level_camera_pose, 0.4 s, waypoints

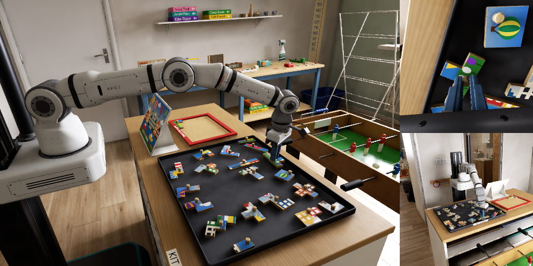R 261 499 822, -8 99 7, -67 0 -74, 10. Base. Camera 536, -2 42 91, 100 5 0
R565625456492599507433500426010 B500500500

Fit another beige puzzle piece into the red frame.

R562615458492599507433500426000
